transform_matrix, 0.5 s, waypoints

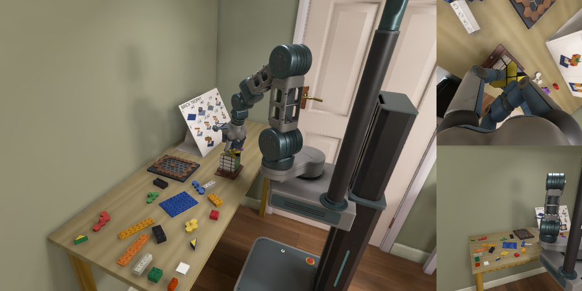R 396 -31 130, 21 -15 -97, 0 -99 15, 30, tips 0 -24 158, -23 0 97, 0 24 158, 14 0 132. Base. Camera 29 945 701, 35 -81 -47, -91 -42 4
matrix: 0.978 0.000 0.209 0.396 0.033 -0.988 -0.151 -0.031 0.206 0.155 -0.966 0.130; gripper: 0.030; thumb: 0.000 -0.024 0.158; index: -0.023 0.000 0.097; middle: 0.000 0.024 0.158; ring: 0.014 0.000 0.132
base: 0.000 0.000 0.000

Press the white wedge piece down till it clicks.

matrix: 0.978 0.000 0.207 0.397 0.029 -0.990 -0.135 -0.042 0.205 0.138 -0.969 0.117; index: -0.023 0.000 0.098; middle: 0.000 0.025 0.158; ring: 0.016 0.000 0.129
